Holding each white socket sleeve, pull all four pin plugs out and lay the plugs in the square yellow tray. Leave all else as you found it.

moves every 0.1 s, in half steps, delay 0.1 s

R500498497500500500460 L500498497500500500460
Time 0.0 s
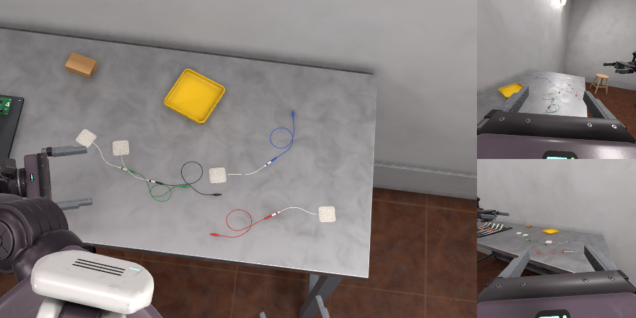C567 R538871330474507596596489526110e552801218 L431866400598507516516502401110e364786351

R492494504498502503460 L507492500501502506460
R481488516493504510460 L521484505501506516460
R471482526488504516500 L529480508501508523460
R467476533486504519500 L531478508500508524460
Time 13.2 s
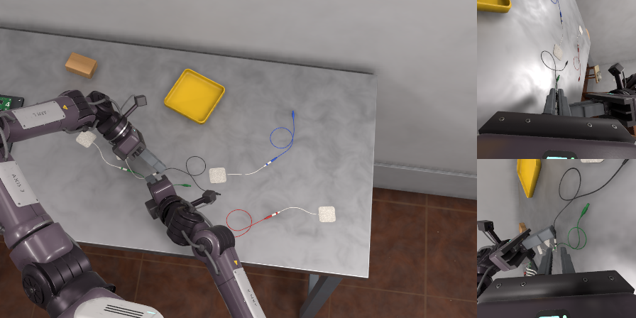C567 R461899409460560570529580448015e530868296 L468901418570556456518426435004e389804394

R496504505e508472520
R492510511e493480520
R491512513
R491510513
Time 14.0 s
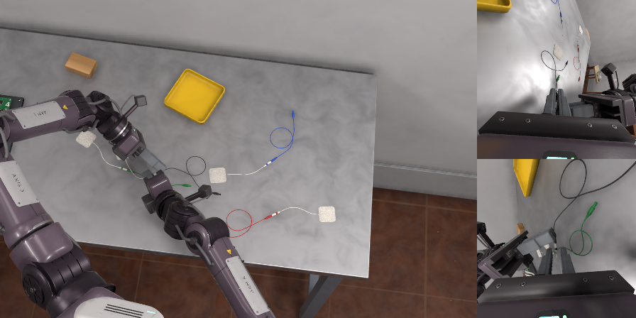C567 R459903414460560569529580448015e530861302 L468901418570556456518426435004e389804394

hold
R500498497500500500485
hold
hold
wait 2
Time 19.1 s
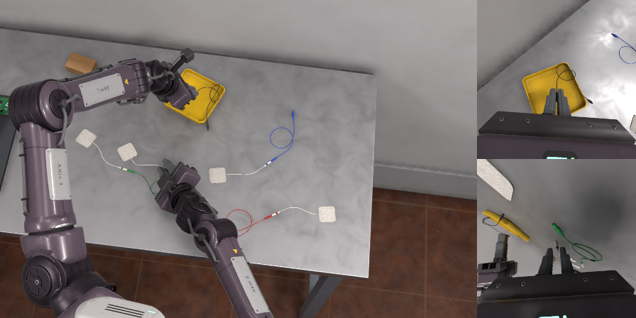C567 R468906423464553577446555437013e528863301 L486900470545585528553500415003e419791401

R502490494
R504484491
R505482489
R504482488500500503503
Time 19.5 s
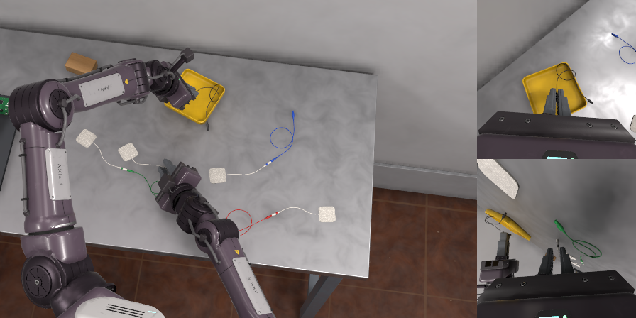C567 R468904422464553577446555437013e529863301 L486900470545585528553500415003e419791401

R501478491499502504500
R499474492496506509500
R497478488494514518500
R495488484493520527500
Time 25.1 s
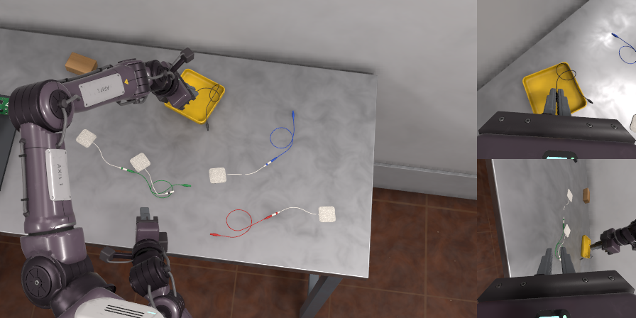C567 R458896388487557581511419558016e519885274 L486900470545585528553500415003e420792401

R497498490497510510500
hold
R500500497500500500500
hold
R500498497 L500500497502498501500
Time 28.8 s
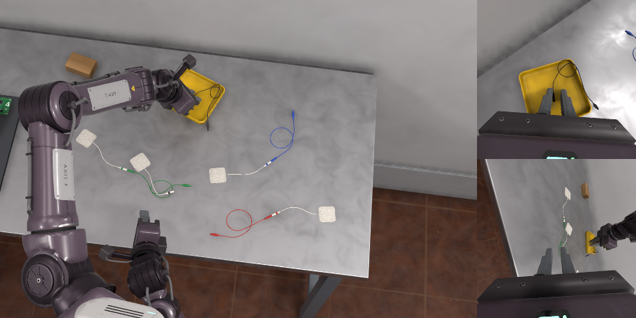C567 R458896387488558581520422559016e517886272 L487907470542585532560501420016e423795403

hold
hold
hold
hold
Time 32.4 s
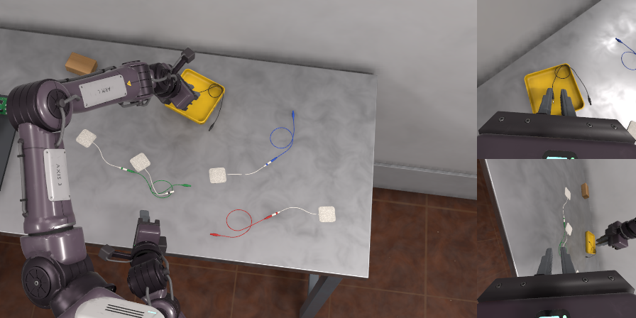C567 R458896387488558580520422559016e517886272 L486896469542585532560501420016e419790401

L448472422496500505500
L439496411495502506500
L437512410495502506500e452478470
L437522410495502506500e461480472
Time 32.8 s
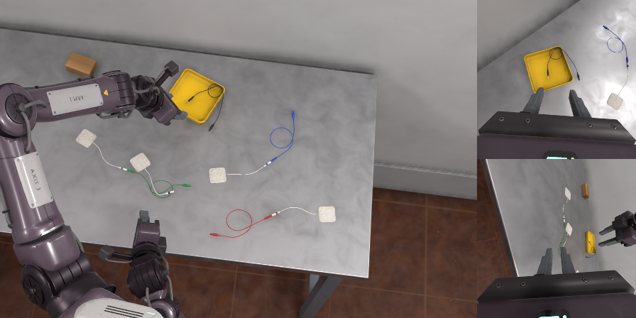C567 R458896386488558581520422559016e517886272 L475891452539587530560501420056e406781393

L441528411495502506500e469484475
L444534417495500506500e477490481
L450538426496500505500e484496488
L462532443496502505500
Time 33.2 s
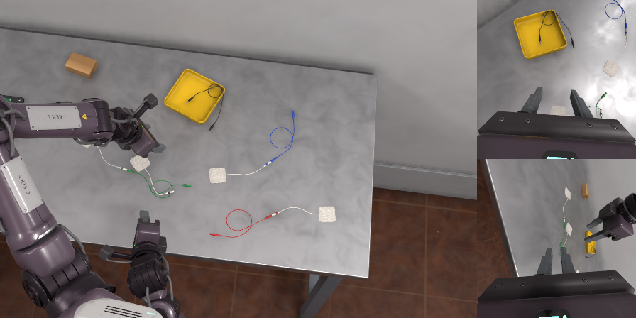C567 R458896386488558581520422559016e516886272 L462898435535590527559501419056e398777387

L475522462
L487510481
L496502492
hold
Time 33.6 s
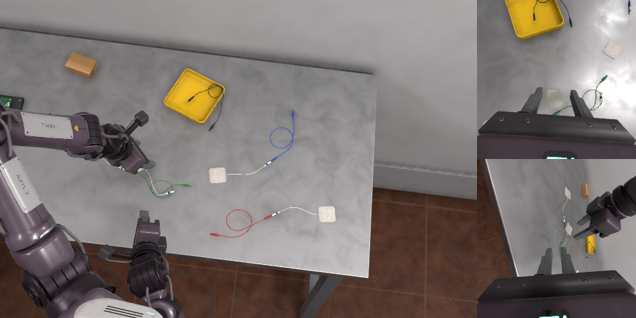C567 R458896387488558580520422559016e516886272 L457902428534591525558501419056e397777386

hold
hold
hold
hold
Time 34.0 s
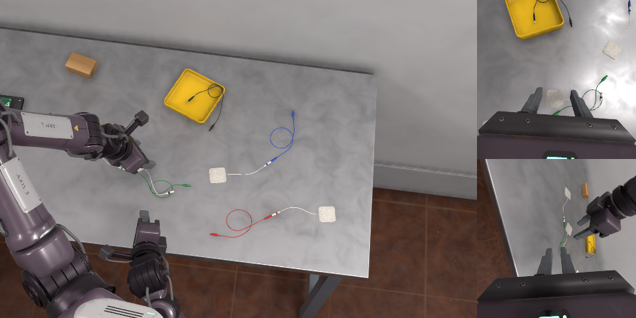C567 R458896387488558580520422559016e516886272 L457902428534591525558501419056e397777386

L500500500
hold
hold
hold
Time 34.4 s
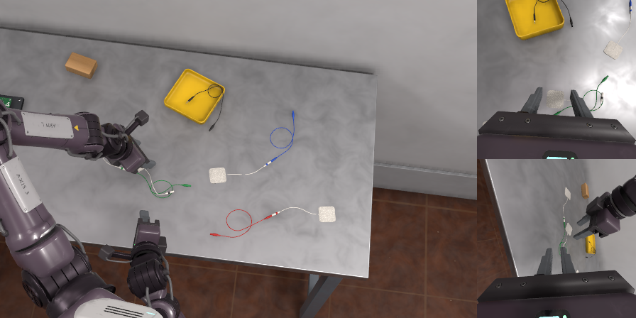C567 R458896387488558580520422559016e516886272 L457903428534591525558501419056e397777387

hold
L500512497498500499500
L500524497
L500526497
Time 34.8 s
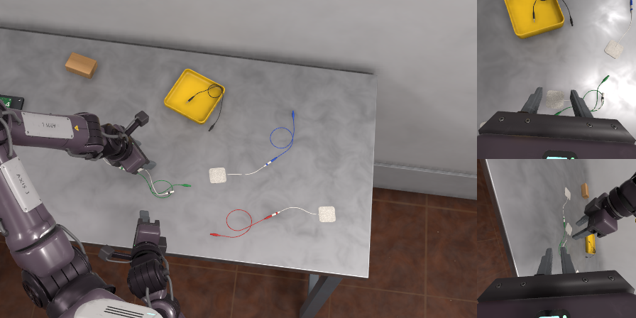C567 R458896386488558581520422559016e516886272 L457905428534591524558500419056e397778387

L497522498
L498512496
hold
hold
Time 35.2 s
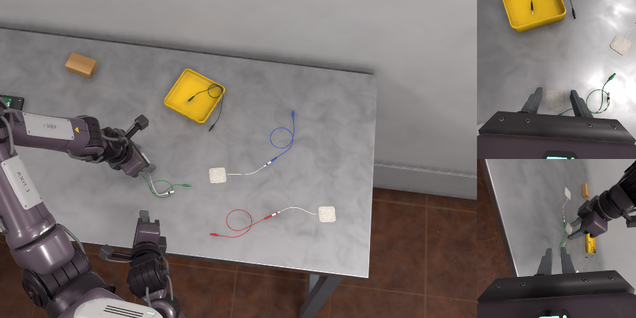C567 R458896387488558581520422559016e516886272 L457909428534591525559500419056e396782390

L501498498500502500479
hold
L501498498500500500500
hold
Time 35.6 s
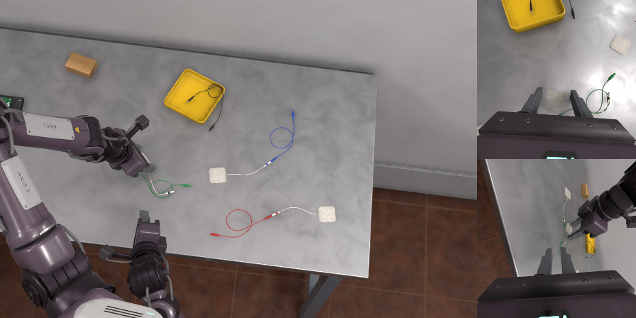C567 R458896387488558581520422559016e516886272 L457909428534591524558500418055e396783390

hold
hold
hold
hold
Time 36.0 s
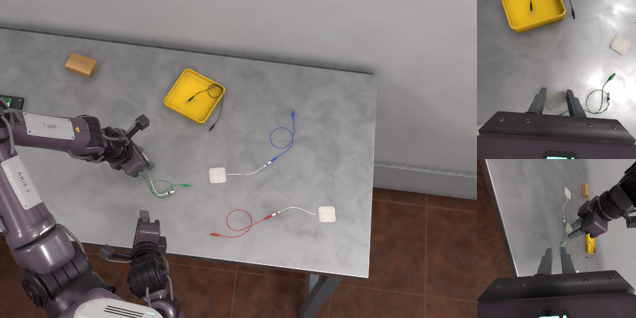C567 R458896387488558581520422559016e516886272 L457909428534591524558500419039e396783390

hold
L505488511500502500500
L508480523500506500500
L499478539500516500500
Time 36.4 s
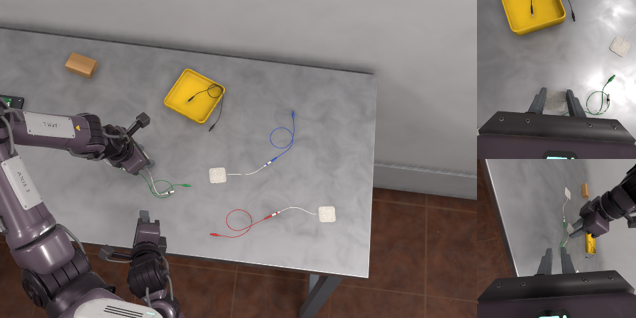C567 R458896386488558581520422559016e516886272 L458907430535591524557500418039e396782390

L486482547500522500500
L474490546500526500500
L467500538501526498500
L468508521501518498500
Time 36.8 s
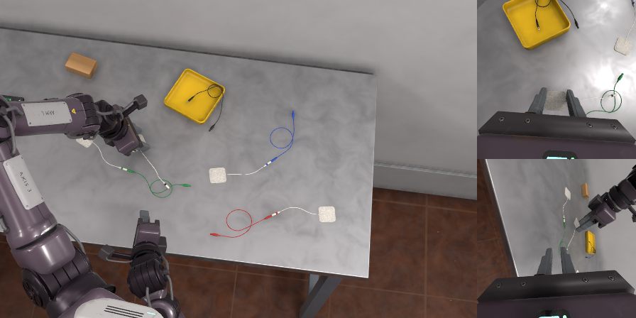C567 R458896387488558580520422559016e516886272 L454905440538591517542500409039e397782390

L472510504500510500500
L476512495502506501500e504506505
L481512491500506500511
L487506493
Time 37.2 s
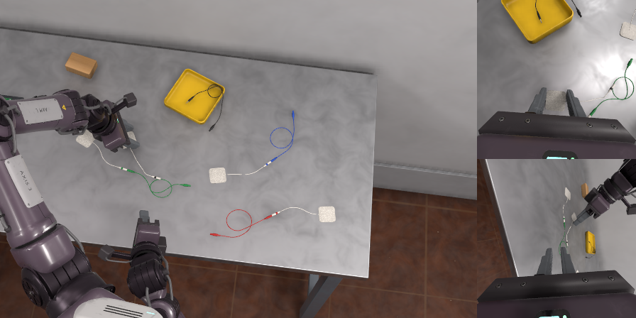C567 R458896386488558581520422559016e517886272 L448908442540591514535500406039e397783391

hold
hold
L500498497
hold
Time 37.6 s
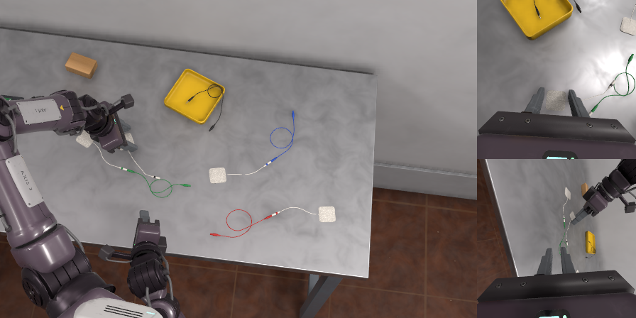C567 R458896387488558580520422559016e516886272 L447908441540591514534499406050e397784391

hold
hold
hold
hold
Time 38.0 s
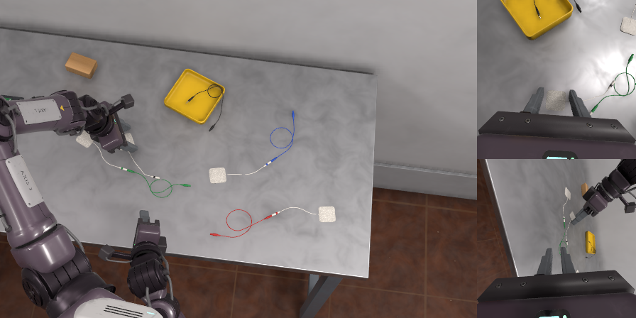C567 R458896387488558580520422559016e516886272 L447908441540591514534499406050e397784391

hold
hold
hold
hold
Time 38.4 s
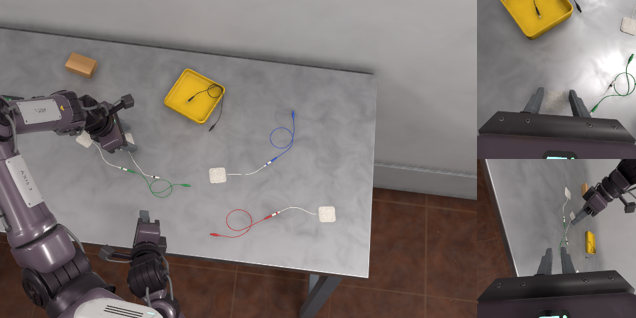C567 R458896387488558581520422559016e516886272 L447909441540591514534499406050e397784391

hold
hold
hold
hold
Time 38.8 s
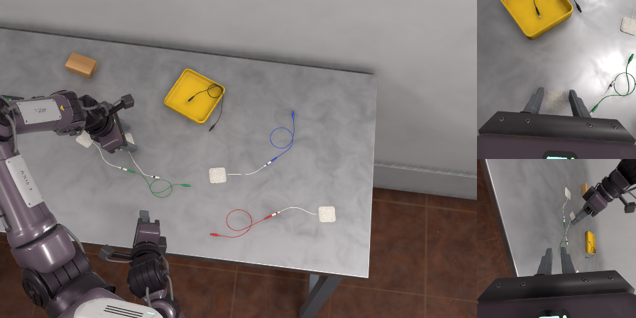C567 R458896387488558581520422559016e516886272 L447909441540591514534499406050e397784391

hold
hold
L500478497
L500462493502504501466
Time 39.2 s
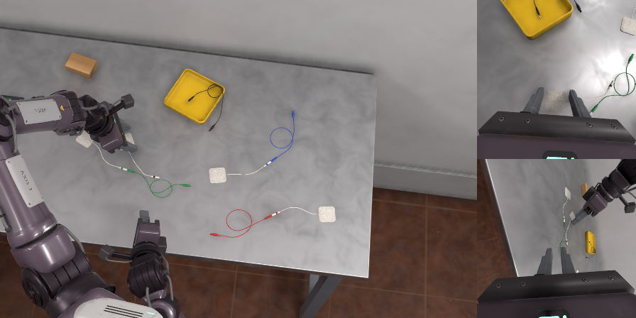C567 R458896387488558580520422559016e516886272 L447908441540591513534499406050e397784391

L504460478502516501500
L506468465500528500500
L506480457499534502500
L507490456500538503500
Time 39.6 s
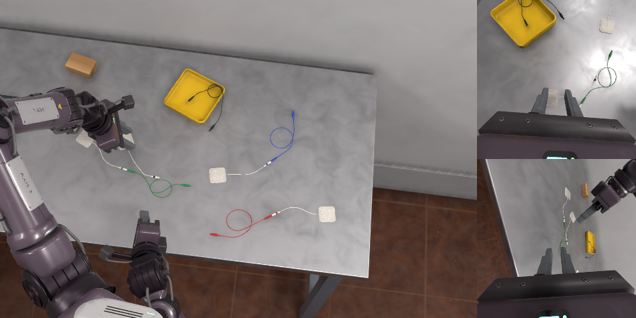C567 R458896386488558581520422559016e516886272 L448901436541591508520500402025e398777387

L507494453500538503500
L507496453499538502500
L505500452499538502500
L506502455500536500500
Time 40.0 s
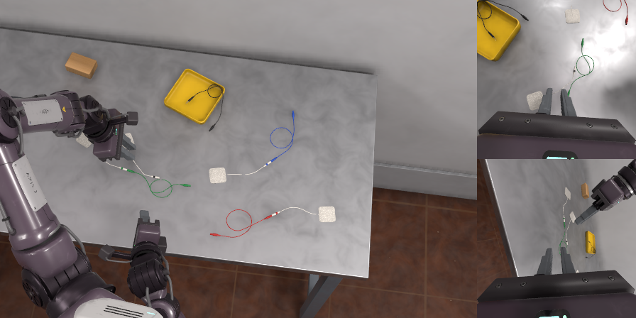C567 R458896387488558581520422559016e516886272 L449900427540592496491500400016e402773386

L505504459500532500500
L503504468499526502500
L501500481499514502500
L500498493500504500500
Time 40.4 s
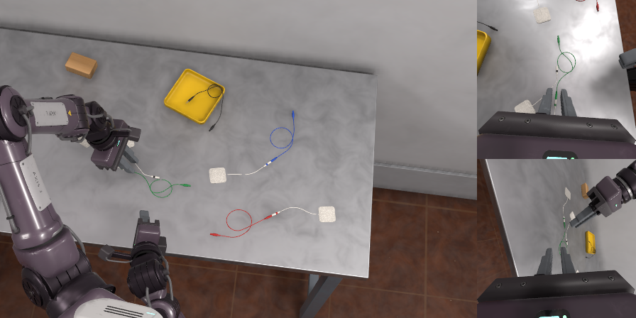C567 R458896387488558581520422559016e516886272 L450901419537592487469499405016e406772387

L500498497
hold
L500500497
L500510497502500501500
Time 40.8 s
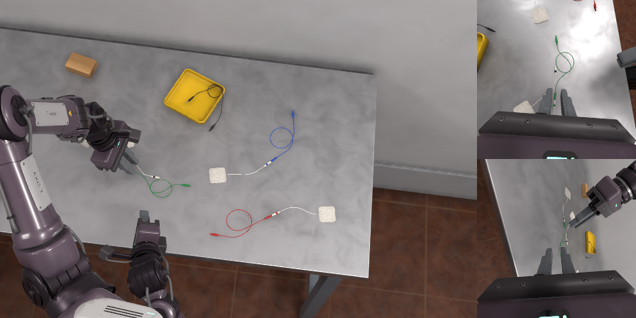C567 R458896387488558581520422559016e516886272 L450901419537592487468500405016e406772387

L498520499
L498526499
L500526500e506522519
L498522499
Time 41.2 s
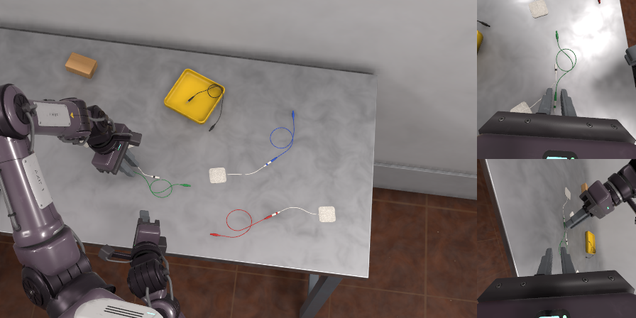C567 R458896387488558580520422559016e516886272 L450906419537592488468500405016e407775389

L500516497
hold
L500500497
hold
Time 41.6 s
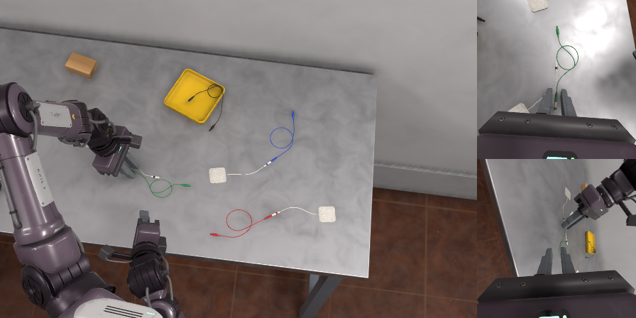C567 R458896386488558581520422559016e516886272 L450909419537592488468500405016e407777392

L500502497500500500484
hold
hold
hold
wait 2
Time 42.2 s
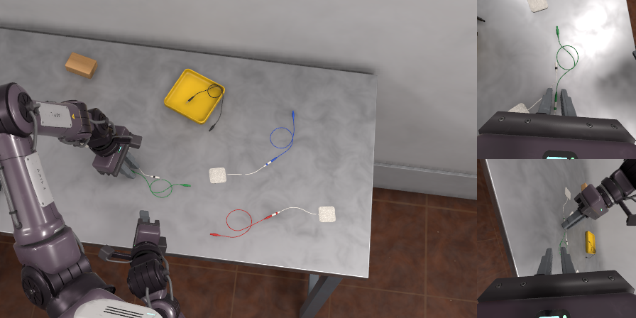C567 R458896386488558581520422559016e516886272 L450909419537592488468500405016e407777392

hold
hold
hold
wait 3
R507500500500498493500 L507488490499498502500
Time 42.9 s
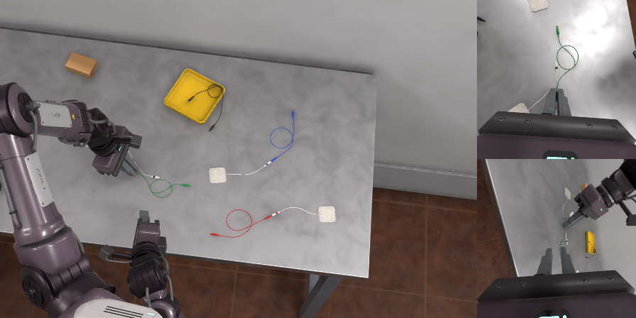C567 R458896386488558581520422559016e516886272 L450909419537592488468500405004e407777392

R514502501501498486500 L515478483496496502500
R522502501501498478500 L521480478489488505500
R523504499500498476500 L523488472481480506500
R520504500500498480500 L523494472478478506500
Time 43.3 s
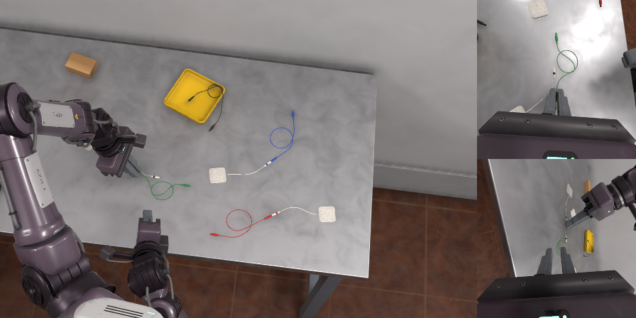C567 R461897387493559580511420559016e520884275 L453906417536592486473495404004e408775390

R516504502499498484500 L523496472475478507500
R508502499500498490500 L524496470475478507500
R501498498 L526494472477478508500
L526496472477476508500
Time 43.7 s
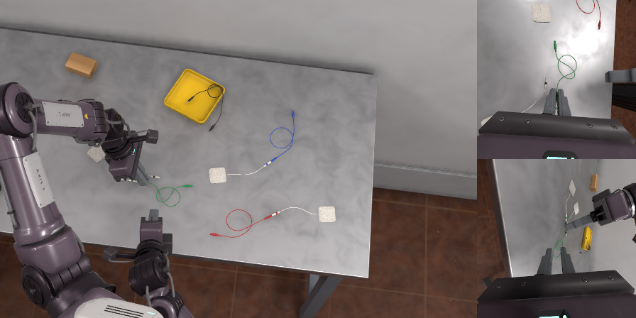C567 R464898388499560580501420560016e524882278 L458905411534591475490477403004e407777391

L524496470477476508500
L524496470476478505500
L524494473476478505500
L524494473477476508500
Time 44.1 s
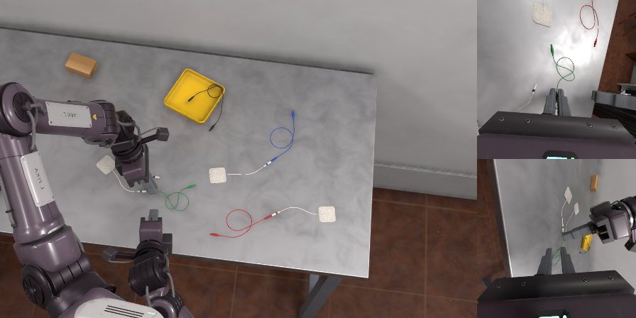C567 R464898388499560580500420560016e524882279 L463905406534588466507462408004e406781393

L527494473477476508500
L526496472475478507500
L524496473476478505500
L522496476481480506500
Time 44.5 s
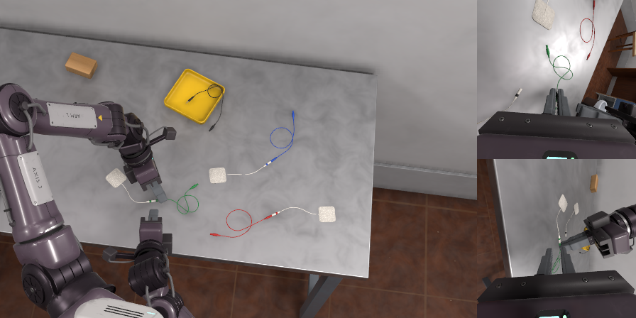C567 R464898388499560580500420560016e524882279 L469904400536583457525447419004e405786395

L517494480484484505500
L509496487490492503500
hold
hold
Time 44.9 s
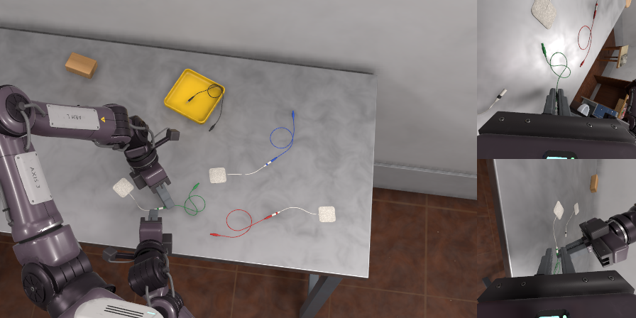C567 R464898388499560580500420560016e524882279 L473904396539577450538437432004e403789396

hold
hold
hold
R499506504
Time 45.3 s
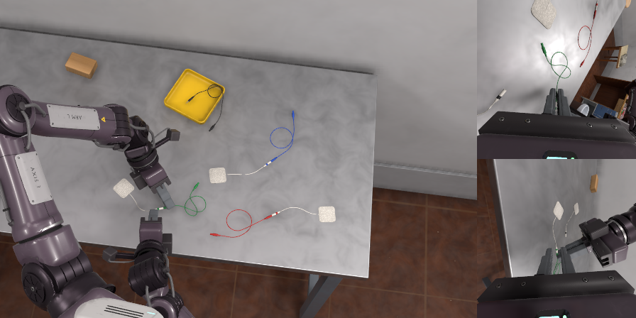C567 R464898388499560580500420560016e524882279 L473904396539577450538437432004e403789397

R499512514
R497512518502502501500
R498512516
R501510513
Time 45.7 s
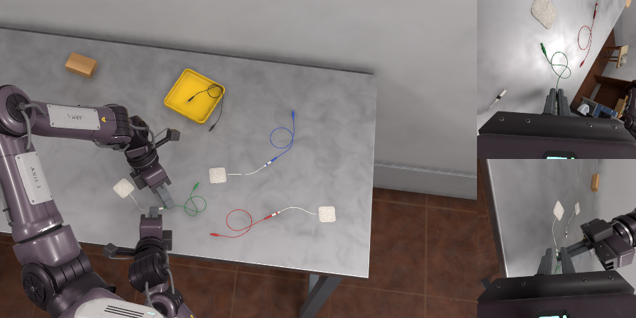C567 R464900391499560580501420560016e522882279 L473904396539577450538437432004e403789397

R500508510e495498506
R501504506
hold
hold
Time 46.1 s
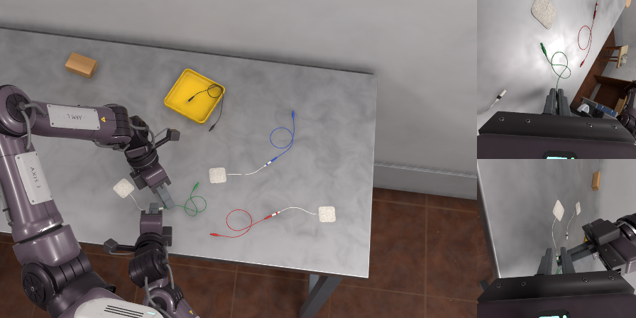C567 R464902393499559581501419559016e521882281 L473904396539577450538437432004e403789397

R500498497500500500484
hold
hold
hold
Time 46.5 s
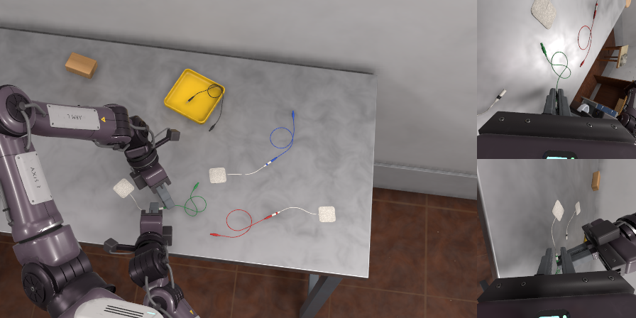C567 R464902393499559580501420559014e521882281 L473904396539577450538437432004e403789397

hold
hold
hold
hold
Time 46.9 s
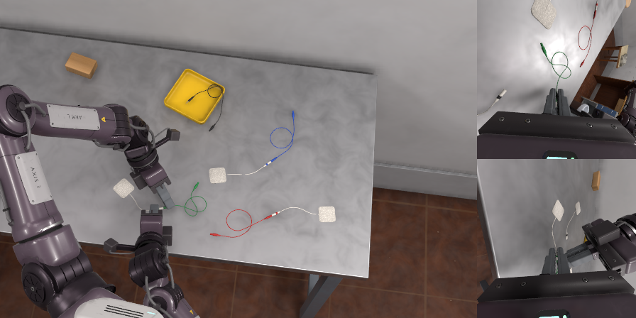C567 R464902393499559580501420559004e521882281 L473904396539577450538437432004e403789397

L508500499
L516502502
L521502505
R494496495 L523502506501498498500
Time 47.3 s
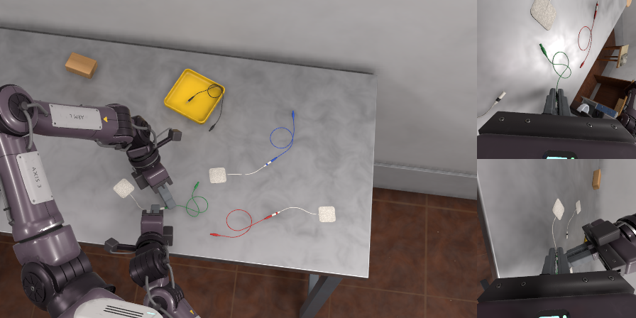C567 R465903394500560580501420560004e521882281 L474904396538578450538437432004e405790397

L520502502
L516502502
hold
L503500500
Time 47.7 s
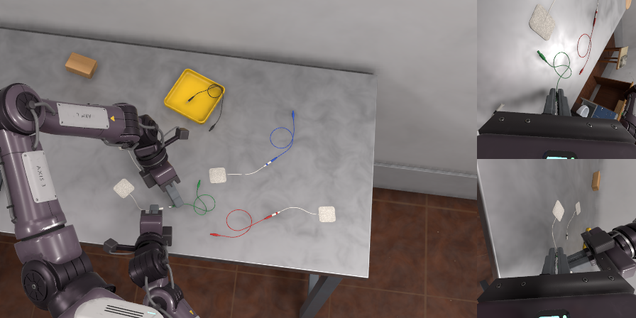C567 R464902393499559580501420559004e521882281 L479905397539577450538437432004e407791399

hold
L500498497
hold
R501498496500498500500 L500494497
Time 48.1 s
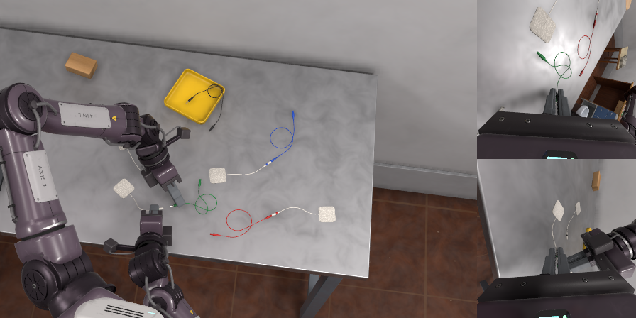C567 R464902393499559580501420559004e521882281 L479905398539577450538437432004e408792399

R500502490494494498500 L505480504502500501500
R497506483490488497500 L511462515504498501500
R495506476487486498500 L513444539512494501500
R496510475484486498500 L513432561516490502500
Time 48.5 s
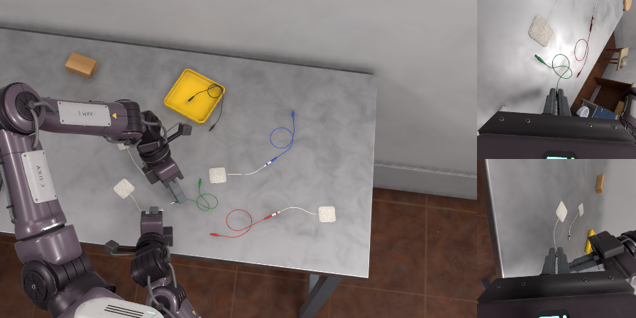C567 R464903392497562579499421562004e520883278 L480902399539578451539438432004e407789398

R497514483488490499500 L512424573520490502500
R499514492496496499510 L512422578520488502500
R500508497500498500509 L513422581522488504500
L514426582523488502500
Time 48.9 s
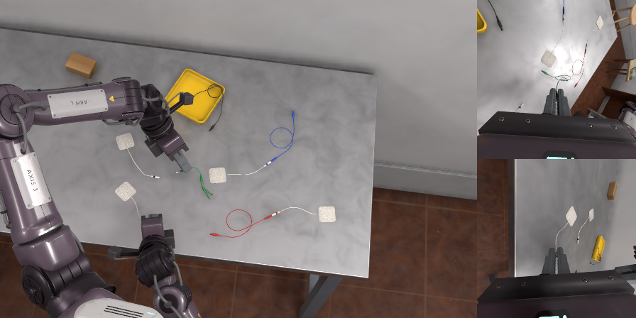C567 R463906388492569572492428568004e517885274 L483885415542585467545449427004e405781393

L515430588523488502500
R501498496501500498500 L516436593523488502500
R501498496501494491500 L518444597523486502500
R500496497502484484500 L518454602523486502500
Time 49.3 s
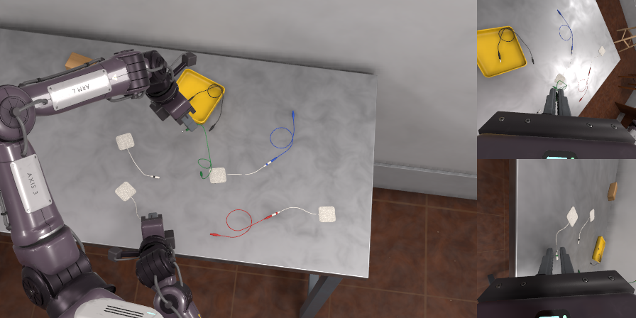C567 R463906388491569572491427568013e517885274 L487870435542589485553463424004e408774390

R500494497504478478500 L520470606526486502500
R501492496503478475500 L520490606529486501500
R501494496503476475500 L516526591530484502500
R499492494503474475503 L511564567530482502500
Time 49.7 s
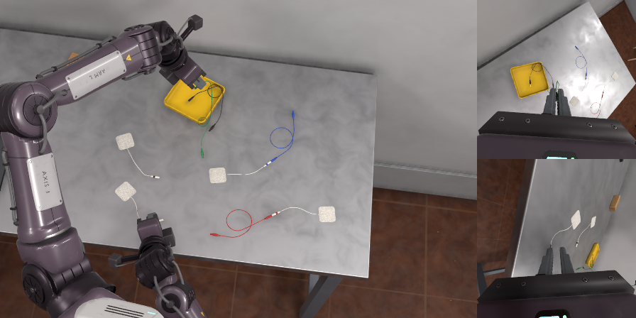C567 R463906388492569572471429564013e520884276 L491864459541591507561478424004e418774392

R500490490504476474500e522486514 L503592540529484501500
R502484487504476474500e524486515 L498602516526486502500
R510478483503476475500e522492504 L498604503522488501500
R524474478503476475500e521498491 L497598498517490500500
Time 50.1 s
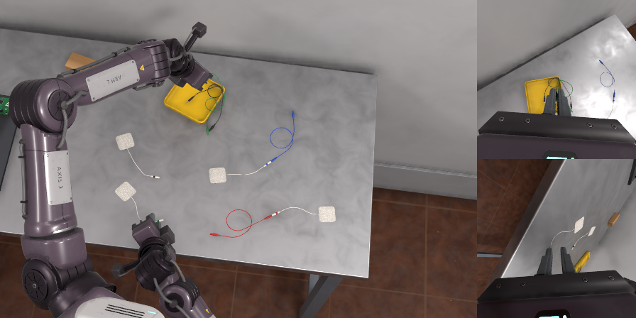C567 R463903387492568572446436554016e526881279 L493882470538588530570494429004e424781397

R554476480502478477500e523502475 L497574498510494500500
R584482487502478477500 L498550496506498499500
R599484490504478478500 L499524494
R601484490504480478500
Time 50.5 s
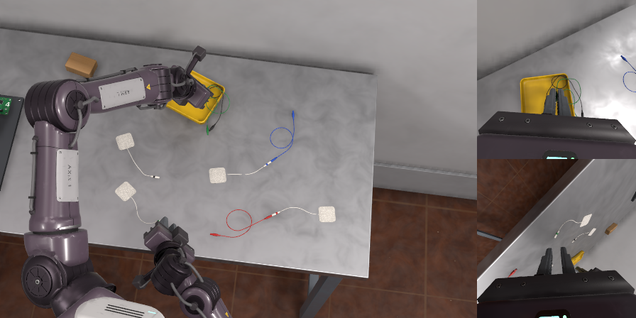C567 R475899383492569572426447542016e532881273 L493899470536585539574500432004e428789401

R603482488502480477500e523498472
R601482490502478477500e527492480
R601484490501478478500e536486484
R601484490502480480500
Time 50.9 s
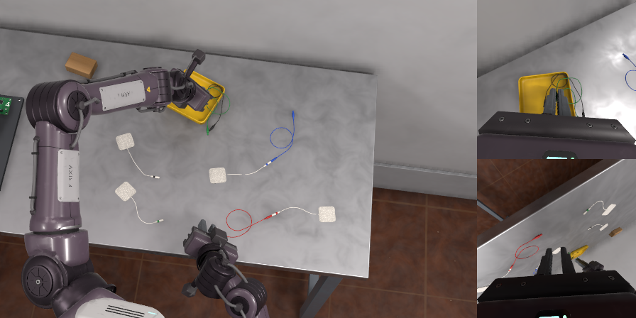C567 R497895381492568572412460527016e538881265 L493900470536585539574500432004e428790401

R601484490504480478500
R600484488502478477500
R596484491501480478500
R587484492501482481500
